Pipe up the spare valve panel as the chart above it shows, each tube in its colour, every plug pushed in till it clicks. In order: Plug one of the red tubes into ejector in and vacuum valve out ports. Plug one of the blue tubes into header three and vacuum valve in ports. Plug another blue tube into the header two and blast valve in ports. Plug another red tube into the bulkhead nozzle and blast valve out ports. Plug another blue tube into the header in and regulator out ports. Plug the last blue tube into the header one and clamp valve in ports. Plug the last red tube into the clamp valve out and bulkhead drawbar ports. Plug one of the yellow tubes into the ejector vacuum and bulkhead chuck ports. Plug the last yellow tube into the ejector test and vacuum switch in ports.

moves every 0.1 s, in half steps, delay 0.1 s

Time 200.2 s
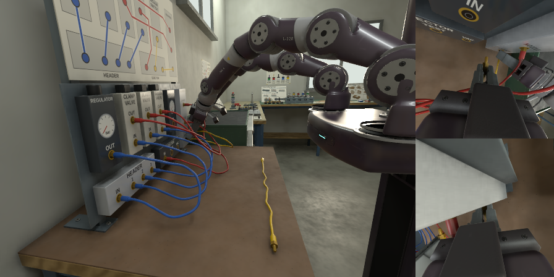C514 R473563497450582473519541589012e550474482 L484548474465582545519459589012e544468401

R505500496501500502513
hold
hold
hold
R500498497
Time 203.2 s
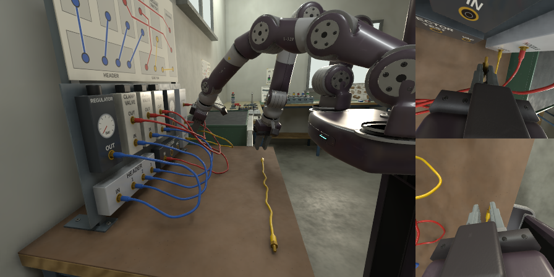C514 R555568462485592537598509517025e585449440 L484548474465582545519459589012e544468401

hold
L502498499
R502498499
hold
L497510492
L485532483
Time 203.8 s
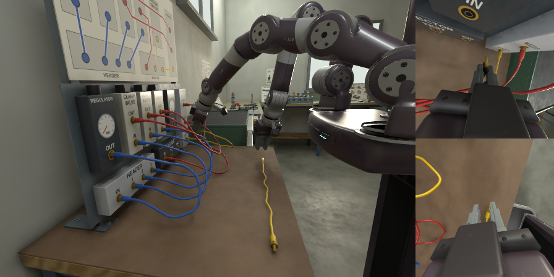C514 R555568462485592536598509517025e585449440 L484549474464582545519459589012e544468401

L477554475
L474564472499502498500
L476560473
L478544479
L479528485
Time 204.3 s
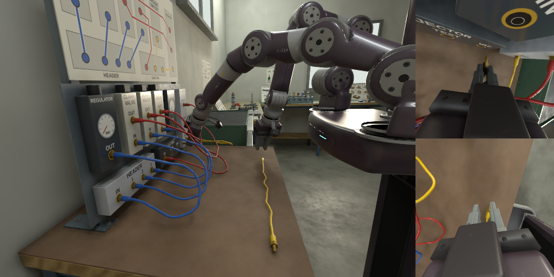C514 R555568462485592536598509517025e585449440 L477564468466582545519459589012e538478400

L483516493
L485508496
L483502500
L481500501
L481498501
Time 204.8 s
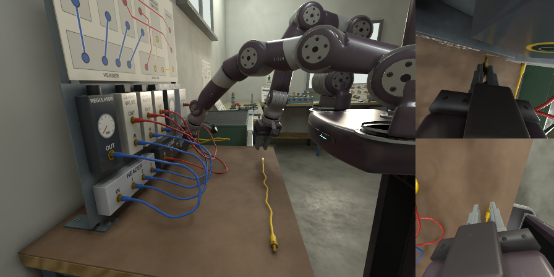C514 R555568462485592536598509517025e585449440 L472567468466583545519459589012e535484400

L481496501
L478500501
L477500502
L472500503
L466502505
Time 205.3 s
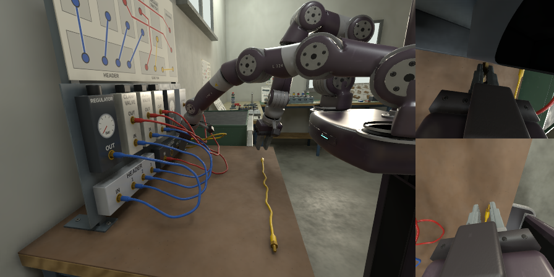C514 R556568462485592536598510517025e585449440 L470566469467583545520459589012e533489400

L463502507
L464502504
L462502505
L469502505
L478502504
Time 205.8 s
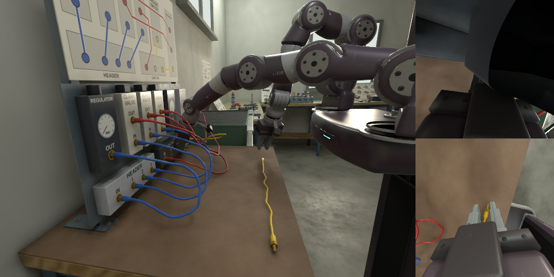C514 R556568462485592536598510517025e585449440 L469566469469584545520460589012e532492400

L488502501
L499502498
L505500496
hold
hold
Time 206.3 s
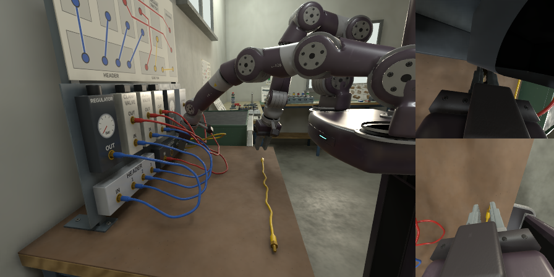C514 R555568462485592536598509517025e585449440 L469566469466582545520459589012e534486400

hold
L505500496500500500513
R503498498500502500500
R502500496500504500500 L504494495
R501500494500504500500 L505488494
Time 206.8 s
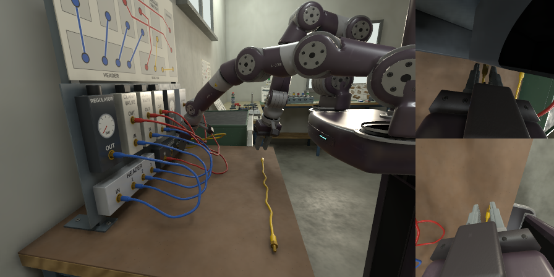C514 R555568462486592536598509516025e585449440 L470566468466582545520459589025e534486400

R501500494502504499500 L511476487
R502498496502506499500 L516462478
R503498493502506499500 L525440467
R503500493502506499500 L533422457
R503500493502506499500 L539408447
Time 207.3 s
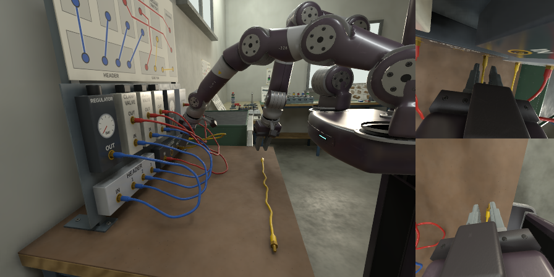C514 R555568461489592538599508511025e583449439 L475554462465582546520459589025e538470395

R503500493502506499500 L542404442499498498500
R501500494502506499500 L543404437498494497500
R501500494502506499500 L542406432496488498500
R502500496502506499500 L541412423494480495500
R502498496500506500500 L539414417493472493500
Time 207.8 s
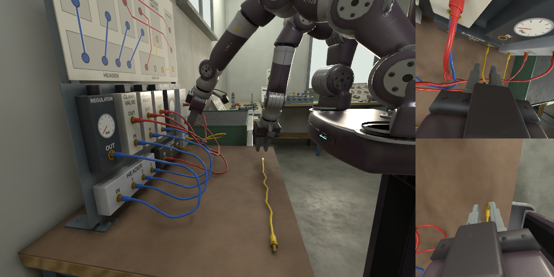C514 R555569460492591540600506505025e580450438 L485530445463583541512460591025e550444383

R504498495499506498500 L538418413490468493500
R503500493500506497500 L539422410490464493500
R501500494502506499500 L541432403488460494500
R501500494502506499500 L543446400488458494500
R501500494502506499500 L549460393487456492500
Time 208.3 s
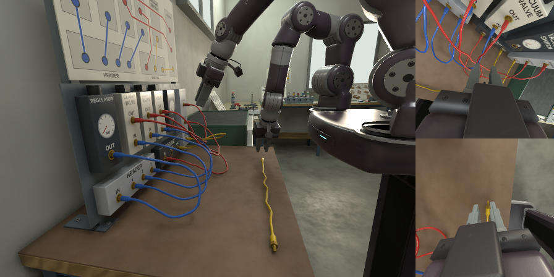C514 R555569458496591540600505499025e577450437 L496511419457588519476469592025e566429369

R502500496502506499500 L551474386486454491500
R502500496502506499500 L552490384486454491500
R504500495502506499500 L552506384487454492500
R501500494502506499500 L551522386487452492500
R501498494500506500500 L552536391487454492500
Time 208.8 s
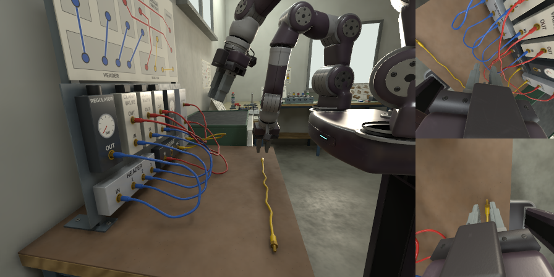C514 R555569457500591542600504493025e575450435 L509512389461592492439481576025e578424357

R502500496500506500500 L551548394489456491500
R502500496502506499500 L551556396489456491500
R502500496500506497500 L548566403487460492500
R501500494500506497500 L544574411488464494500
R502502496502506499500 L540582419491466494500
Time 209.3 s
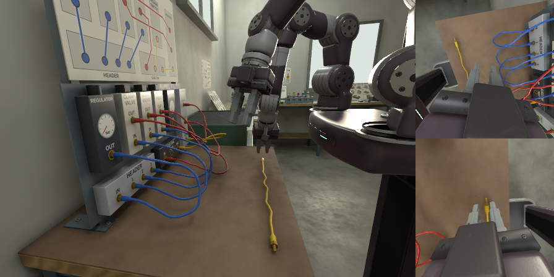C514 R556570456503591542599502488025e573451434 L521529364474592472415491552025e579426355

R500500497502506499500 L538590423491468494500
R502500496502506499500 L537594429491470494500
R501500494502506499500e499502496 L535594433492470496500e422536522
R502500496502506499500 L535596435492472496500
R500500497499506498500 L533596444494476495500
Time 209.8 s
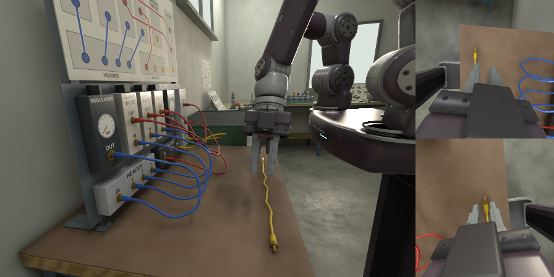C514 R556570455507590543598501482025e571452433 L530554346487591460404499528025e562435360

R502502496499506498500 L524592458496482498500
R502500496502506499500e494502499 L516582471497488500500e466574500
L509560486
L505538496
L501516502
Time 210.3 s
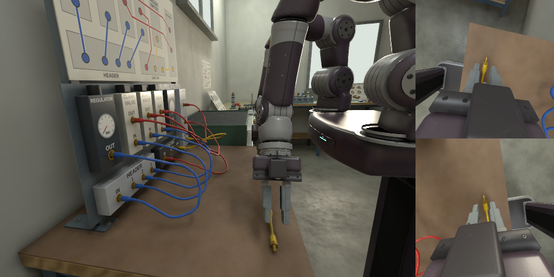C514 R556570455509590543598500479025e570452433 L533570341491590457402500521025e553451360

hold
hold
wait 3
L501498502
hold
hold
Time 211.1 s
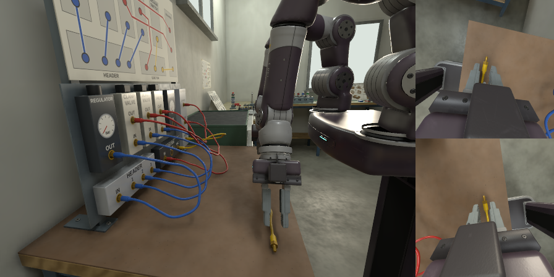C514 R556570455509590543598500479025e570452433 L533571341491590458402500521025e553451360

hold
R503508500 L500510500
R501520502 L499520498
R501530502500502500500 L499528496498500501500
R501536502 L498532497
R500530500 L499528498
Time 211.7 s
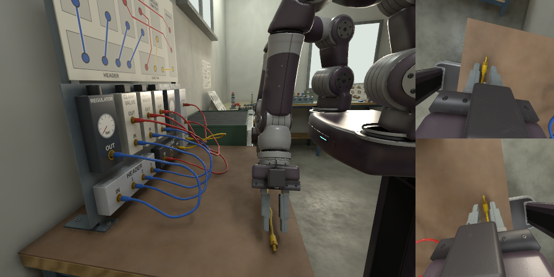C514 R556575455509590543598500478025e567458433 L532576340491590457402500521025e551457361

R500522500 L500520500500500500500
R503514500498500501500 L503514500
R503508500 L503508500
R502504499
hold
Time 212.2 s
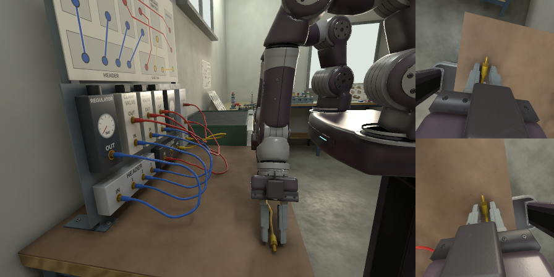C514 R556580455509590543598500478025e566461433 L532580340491590457402500521024e549460361

hold
R502502499500500500475 L503502500500500500476
hold
hold
L499504498
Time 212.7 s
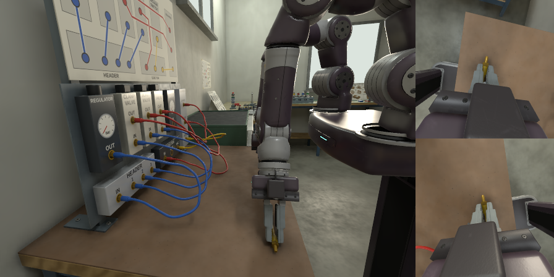C514 R556580455509590543598500478012e566461432 L532580341491589456402500521012e549460362

R500498500 L499500498
R500492500 L500496500
R498476497497496500500e520480503 L498484504503502500500e514486495
R495456494496492498500e531464502 L495468511502506499500e525472494
R493434490495484496500 L492452523503512498500
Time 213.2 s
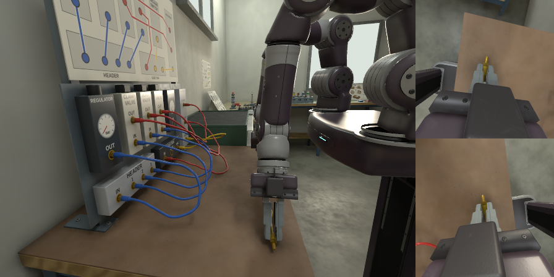C514 R555575454508590542598500481012e570457433 L531577341490590457403500523012e552457361

R485414486492476496500 L483442537505522494500
R477402485489468495500 L472440547509532491500
R471396484486462495500 L465438555510538490500
R465400483485458496500 L462436560512542489500
R455406483483454497500 L460438564514542492500
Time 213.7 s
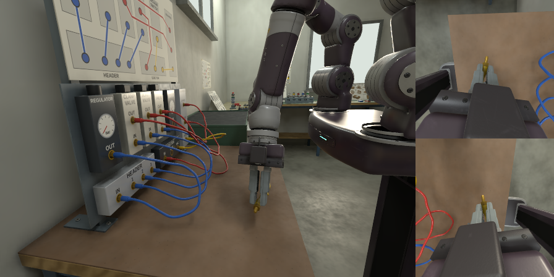C514 R547548450498595532599497516012e584436435 L523559356485594470416504553012e556443362

R445416483484452502500 L460440564515542497500
R437428484482452506500 L460444564516542498500
R427438484483452510500 L458446565517544500500
R422452485482452513500 L460450564518542502500
R416464487485452516500 L459452562519542506500
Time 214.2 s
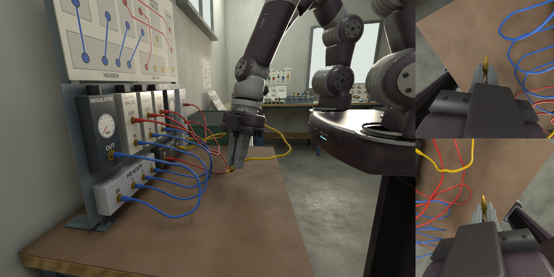C514 R531532446483597515585507553012e591428439 L513546371479597489439496579012e560432362

R409474487484452519500 L459454562519542509500
R405486488484452522500 L461456563520542510500
R401498490486454525500 L461458563520540510500
R395512492488454528500 L461460563519540513500
R392524494489454530500 L462464560518540514500
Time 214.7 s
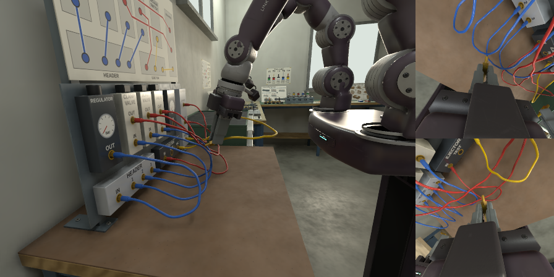C514 R502531443461591488548531582012e579432443 L501534390470594518477475594012e561429360

R394534493492458530500 L465466557517538517500
R400544488494464526500 L467468556517538520500
R414552483495474521500 L468470555515536521500
R433558482496484515500 L472474547514532519500
R454552481497492510500 L480478537513526515500
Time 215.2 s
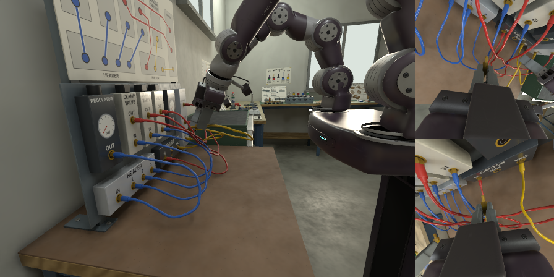C514 R480542441451583474521540589012e561450448 L493528403465586538509463592012e561431360

R474538484 L488484524510518510500
R490522490501498502500 L495492514505510506500
hold
R503502498500500500500 L503498500
hold
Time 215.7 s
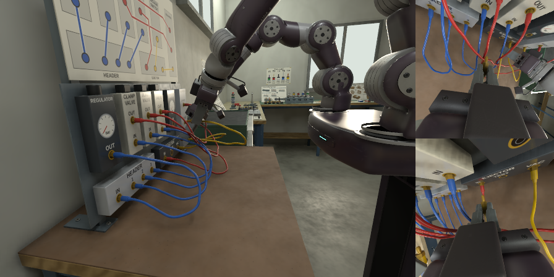C514 R476548438450582473519541589012e558455447 L491526407464582545519459589012e561433360

hold
hold
R494520512
R489544525
R486558532
R486558535
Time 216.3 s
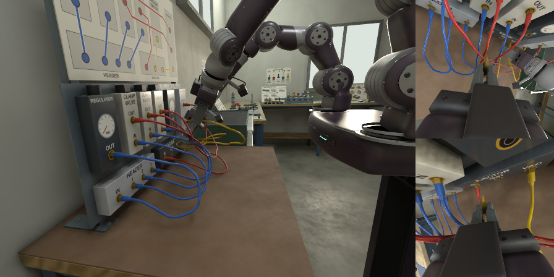C514 R474556443450582473519541589012e554462450 L491526407464582545519459589012e561433360

R487548529
R488538524
R486522515
R484510509
R482502506
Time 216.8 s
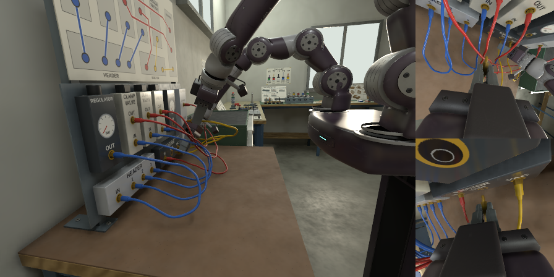C514 R469565448450582473519541589012e549471454 L491526407464582545519459589012e561433360

R484500505
R484498505
R485498503
hold
hold
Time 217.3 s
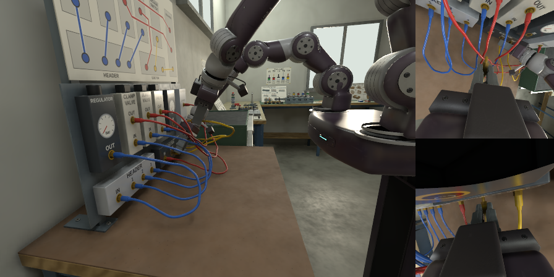C514 R466565449450582473519541589012e547473454 L492526407464582545519459589012e561433360

hold
R487498502
R478498504
R474498504
R469498505
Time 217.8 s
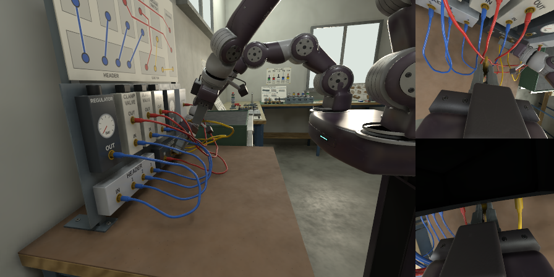C514 R465565450452583472519541589012e545474455 L492525406464582545519459589012e561433360

R463498507
R459500508
hold
hold
R476498505
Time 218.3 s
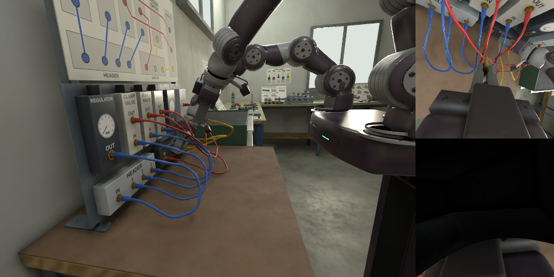C514 R463565450453583471519541589012e544476455 L493525406464582545519459589012e561433360

R485498503
R497498500
R505498496
R508498497
hold
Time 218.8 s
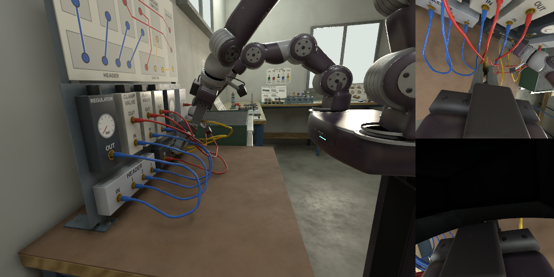C514 R463565450450582473519541589012e546474455 L491526407464582545519459589012e560433360

R508498497500500500500
hold
R504496499500500500500
hold
hold
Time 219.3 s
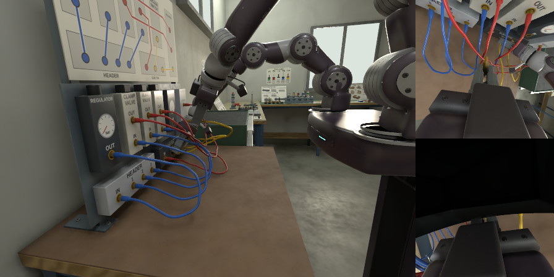C514 R463565450450582473519541589012e546474455 L491526407464582545519459589012e561433360

hold
R504496499500500500513
hold
hold
R504498499
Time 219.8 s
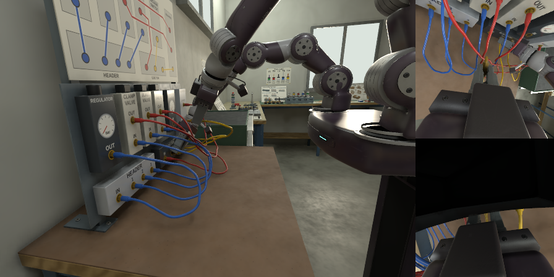C514 R464565450450582473519541589025e546474455 L491526407464582545519459589012e561433360

R507496500
R516484505
R524472512
R537458527503502498500 L502494503
R550450542506502498500 L501492509
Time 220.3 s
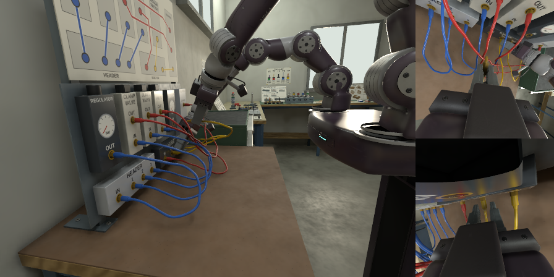C514 R470558454450583475520539590025e550468456 L491525407464582545519459589012e561433360

R563444556508502497500 L498482521
R572442566508504497500 L495472538
R575440567509504496500 L493466555
R579436564511504495500 L489466570502502499500
R581434557513504493500 L486476577
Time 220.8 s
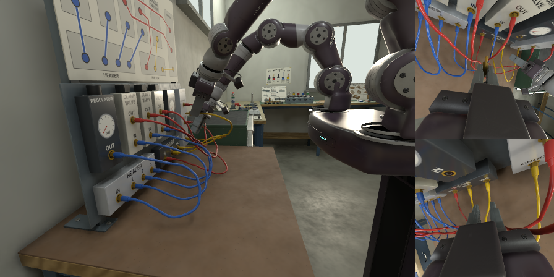C514 R489543471451586483524532592025e565451459 L489519420465582545519459589012e559432365

R584430551514506495500 L486490579
R585426542514506495500 L486508579
R586424534513506493500 L487524578
R585422522514506492500 L484540571
R584420511514506492500 L482552560
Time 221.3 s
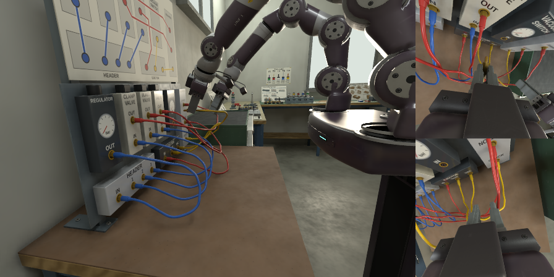C514 R508525480453588495529521593025e585435455 L485523439465583545519460589012e552439377

R580424501513506493500 L480554547
R570430494513504493500 L480552537
R549450492509502496500 L485540523
R529468492505502496500 L489526513
R515484494 L494512505
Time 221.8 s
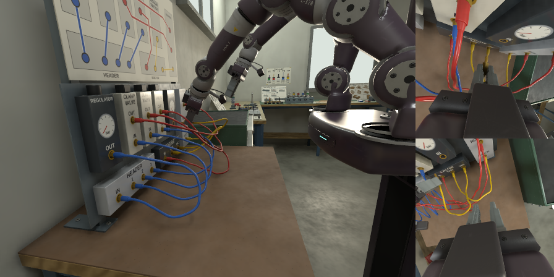C514 R523510479456589505533511594025e602427445 L480535448465582545519459589012e545449385

L498504501500500500500
R503496498502500499500e492482503 Le498504501
hold
hold
hold
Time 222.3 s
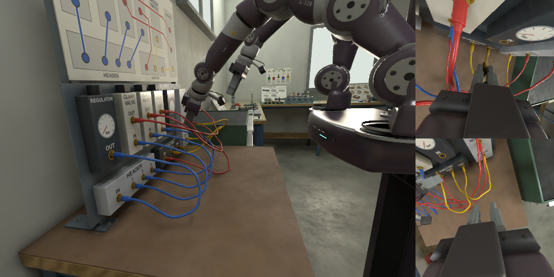C514 R524510479456590506534510594025e602424445 L480536449465582545519459589012e544450385

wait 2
L502496496
L503496493
R502496496
hold
L502498499
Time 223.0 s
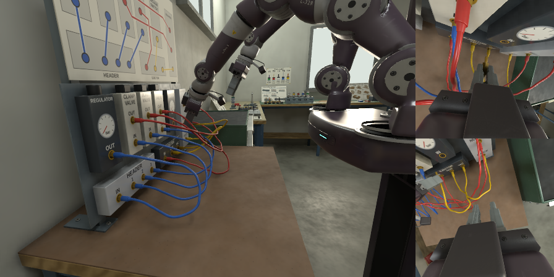C514 R524509479456590506534510594025e602424445 L480536448465582545519459589012e545450385

hold
L499498506
L494500519
L490502534
L489504543
L486504542
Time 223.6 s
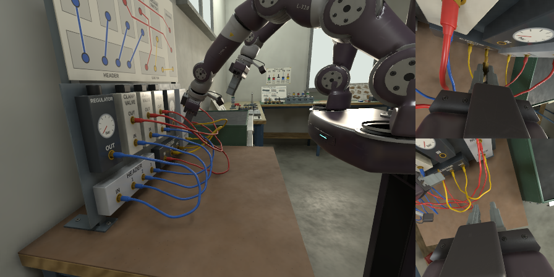C514 R524509479456590506534510594025e602424445 L478537453466583545519459589012e543454389

L486502535
L486498525
L486498515
L483498507
L482498503
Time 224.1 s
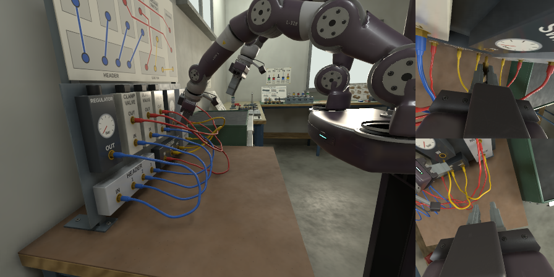C514 R524509479456590506534510594025e602424445 L474538461466582545519459589012e540460393

L482498503
L484498502
L483498500
L481498501
L477498502
